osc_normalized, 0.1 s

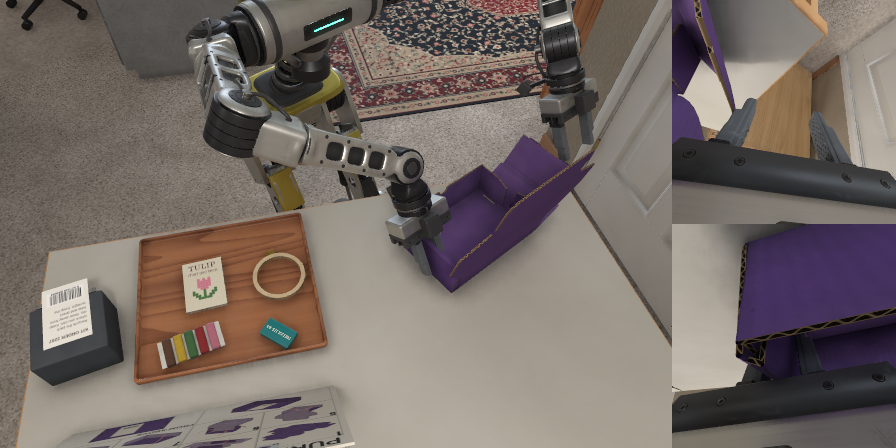R 559 -90 26, 54 1 -84, -1 100 0, 26. L 560 288 110, 55 0 -84, 0 100 0, 65. Base. Camera 858 -523 822, -49 35 -80, 59 80 -2

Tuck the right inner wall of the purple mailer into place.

[0.000, 0.000, 0.000, 0.000, 0.000, 0.000, 0.52, 0.000, 0.000, 0.000, 0.000, 0.000, 0.000, -0.18, 0.000, 0.000, 0.000]
